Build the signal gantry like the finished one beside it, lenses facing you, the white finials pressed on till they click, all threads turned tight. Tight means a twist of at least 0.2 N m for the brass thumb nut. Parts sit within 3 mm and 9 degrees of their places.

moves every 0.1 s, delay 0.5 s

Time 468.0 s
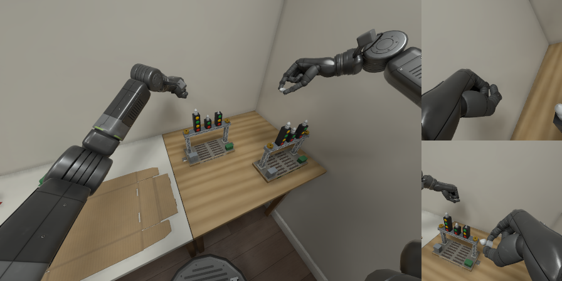C544 R562551370440580496458474587003t515534624i516559625m507545563r490543556l478542551e624542281 L468578401511594532472534410000t535435602i520458564m505459564r490463559l478463555e426570297 E490540

R471508509497512516500
R473509508497511515500e494492508 Le500499500
R482505504499507510500e495491506
R493500500500503504500e497494502
R500498498500501501500
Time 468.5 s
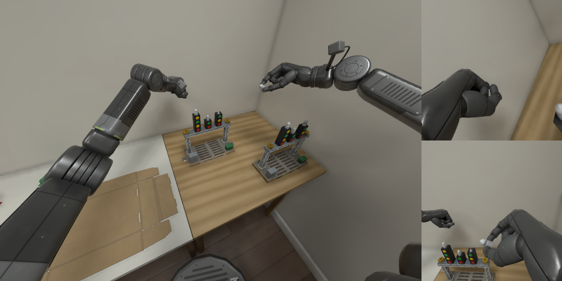C544 R547552376420560507486471595003t515534624i516559625m507545563r490543556l478542551e624545282 L468578401511594532472534410000t535435602i520458564m505459564r490463559l478463555e426570297 E490540

hold
hold
hold
hold
R498498498
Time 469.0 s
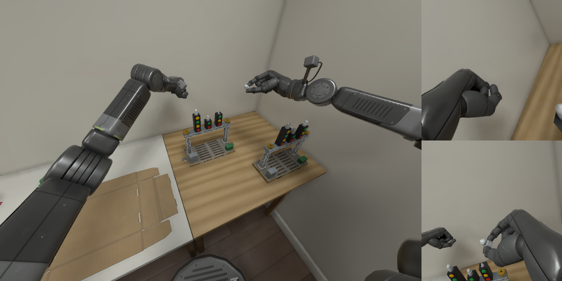C544 R536555380412543517506473596003t515534624i516559625m507545563r490543556l478542551e623542284 L468578401511594532472534410000t535435602i520458564m505459564r490463559l478463555e426570297 E490540

hold
R498498498
hold
hold
hold
hold
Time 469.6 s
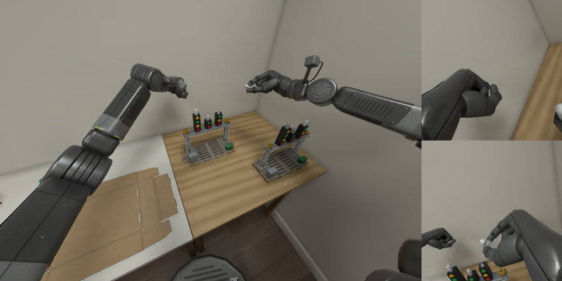C544 R536555380412543518506474596003t515534624i516559625m507545563r490543556l478542551e622542284 L468578401511594532472534410000t535435602i520458564m505459564r490463559l478463555e426570297 E490540

Rt503515495e498493500
hold
Re497491501
hold
hold
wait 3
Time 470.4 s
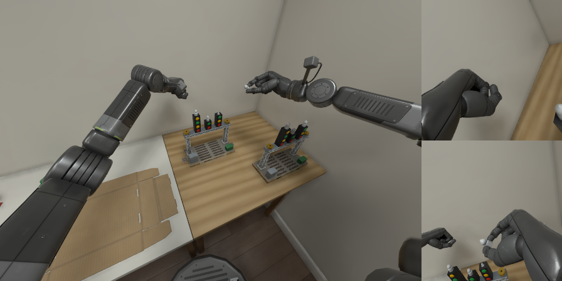C544 R536555380411543518506473596003t516534624i516559625m507545563r490543556l478542551e622541284 L468579401511594532472534410000t535435602i520458564m505459564r490463559l478463555e426570297 E490540

hold
R488505502499505506500
R477512505498510513500
R471517506497512516500 L499499499
R474518507497512516500e482501523
R476520507497512516500e481509525
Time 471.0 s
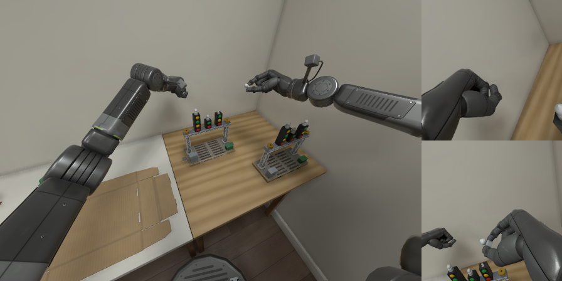C544 R536555380412543518506474596003t517534624i516559625m507545563r490543556l478542551e622538284 L468578401511594532472534410000t535435602i520458564m505459564r490463559l478463555e425570297 E490540

R477522506497512516500
R477522505497512516500
R477523504497512516500
R478524504497512516500t500515495
R479525504498512516500
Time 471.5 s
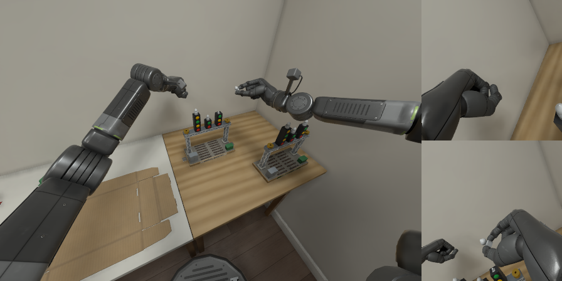C544 R527561384408526530525480595003t517534624i516559625m507545563r490543556l478542551e616535291 L468578401511594532472534410000t535435602i520458564m505459564r490463559l478463555e426570297 E490540

R481526504498512516500e468524524
R485526503498511514500
R490523501498507509500
R496517500499504504500
R499509499
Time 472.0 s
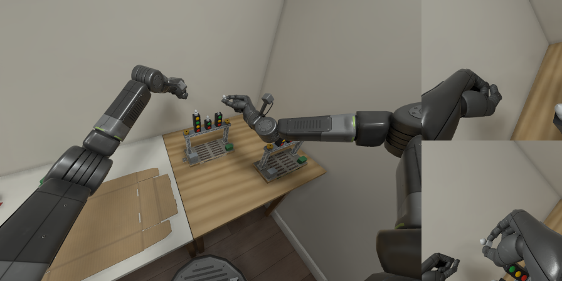C544 R516573388412503548548496588003t516534624i516559625m507545563r490543556l478542551e604544304 L468579401510594532472534410000t535435602i520458564m505459564r490463559l478463555e426570297 E490540

hold
hold
hold
R500499498502499500500
R501500498505499501500
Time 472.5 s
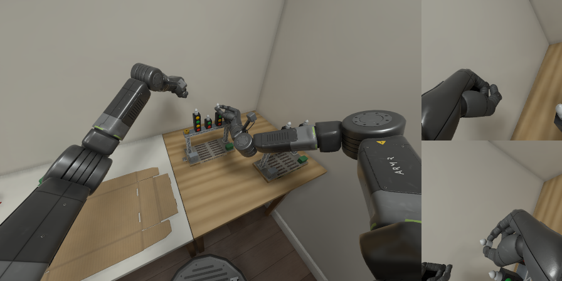C544 R510584389421488561560510579003t515534624i516559625m507545563r490543556l478542551e593554312 L468578401511594532472534410000t535435602i520458564m505459564r490463559l478463555e426569297 E490540

R502501498506500502500
R502501499506500502500
R502500499506500502500
R501501498505500501500
R501500498503500501500
R500499499
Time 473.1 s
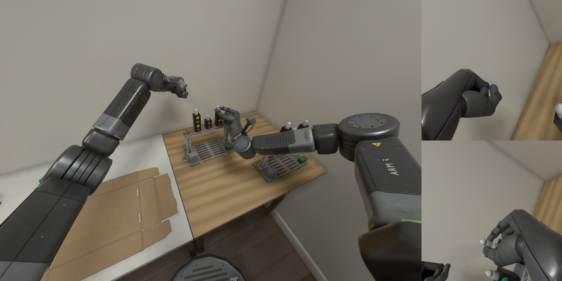C544 R510585389421486560560508580003t515534624i516559625m507545563r490543556l478542551e592556312 L468578401511594532472534410000t535435602i520458564m505459564r490463559l478463555e426570297 E490540

hold
hold
hold
hold
R499500498
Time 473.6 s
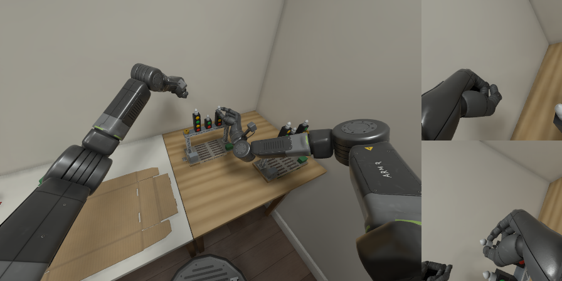C544 R511586389422478559560503580003t515534624i516559625m507545563r490543556l478542551e592560312 L468578401511594532472534410000t535435602i520458564m505459564r490463559l478463555e426570297 E490540

R499502498
R499504499e496501502
R499504499e495501502
R499504499
hold
R500501499
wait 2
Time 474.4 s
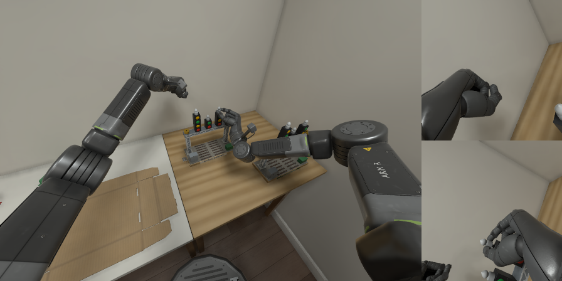C544 R511587389422478558559503580003t515534624i516559625m507545563r490543556l478542551e591560312 L468578401511594532472534410000t535435602i520458564m505459564r490463559l478463555e426570297 E490540

Rt501508498i501493498
Rt499500500i500500501
Rt500499500i500501500
Rt500499500i500501500
Rt500498500i500502499
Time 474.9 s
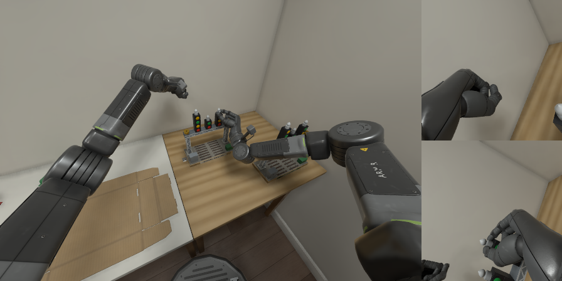C544 R511589389422478558559503580002t516534624i516559625m507545563r490543556l478542551e590561313 L468579401511594532472534410000t535435602i520458564m505459564r490463559l478463555e426570297 E490540

Rt499497500i499503500
Rt499493500i499507500m500499504r500498503l501498502
R499498498t499492500r500497504l500499503
Rt499493500m500499508r500498506l501498505
Rt499498500l500499504
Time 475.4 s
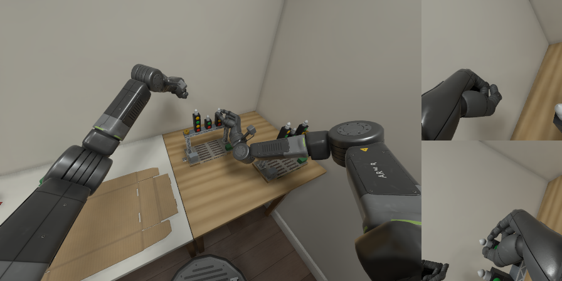C544 R511589389422478558559503580005t516532624i516561626m507545563r490543556l478542551e590561313 L468578401511594532472534410000t535435602i520458564m505459564r490463559l478463555e426570297 E490540

Rt500501500m499501504
Rt500502500m499500502r500500502l500500502
R504497495m500500502r500500502
R513495489m500500502r500500502l500500502
R519491486500499498500m500500502r500500502
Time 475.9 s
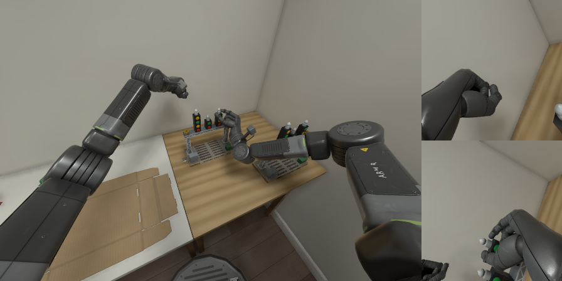C544 R511589389422478558559503580016t515524624i515568626m507544568r490540560l478541554e591561312 L468578401511594532472534410000t535435602i520458564m505459564r490463559l478463555e426570297 E490540

R519486488500497494500r500500502e527491485
R514481493500494489500l501500501e528487483
R508480500499492485500e523481485
R504477505499490483500l501499501e517474488
R502478506498490482500
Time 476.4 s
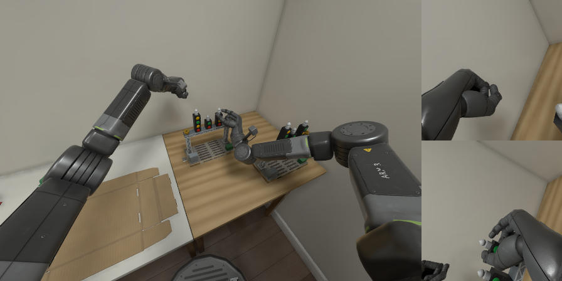C544 R514589387422478559559503580015t515525624i515568626m506543573r490540564l478540558e593560311 L468578401511594532472534410000t535435602i520458564m505459564r490463559l478463555e426570297 E490540

R503478507498490481500
R503478506498490482500
R503478507499491482500
R502478508499491482500
R502479509498490482500
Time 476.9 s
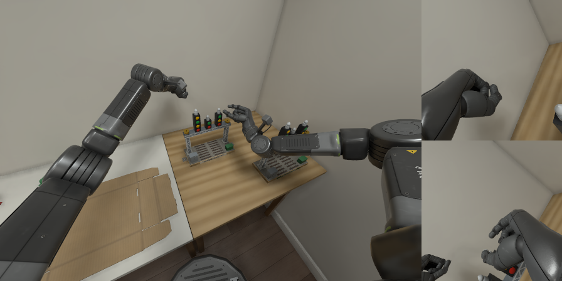C544 R520581385414495550550493586015t515525624i515568626m506543574r490540566l479539560e605552304 L468578401511594532472534410000t535435602i520458564m505459564r490463559l478463555e426570297 E490540

R503480509498490482500
R503481510498491482500
R504481511499491482500
R504484513498490482500e491493505
R505488515498490482500e490504510
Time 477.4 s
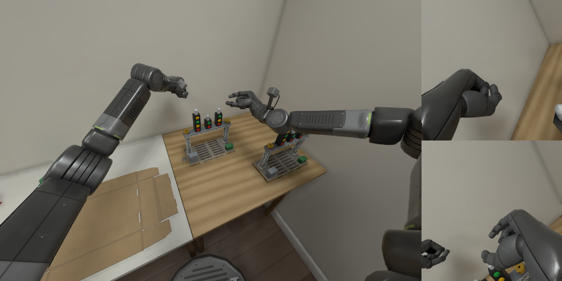C544 R521571389409525535531482593015t515525624i515568626m506543574r490540566l479539560e609538299 L468578401511594532472534410000t535435602i520458564m505459564r490463559l478463555e426570297 E490540

R506494516498491482500e487509514
R505498516499491482500
R504503515498491482500
R503506513498491482500
R502510510498491482500
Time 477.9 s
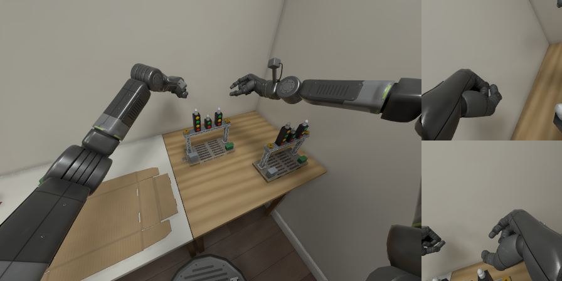C544 R524563395417553518508479597015t515525624i515568626m506543574r490540566l479539560e606529299 L468578401511594532472534410000t535435602i520458564m505459564r490463559l478463555e426570297 E490540

R501512508499490482500
R500514507499490482500
R499515506499491482500
R499516504499491482500
R498516503498491482500
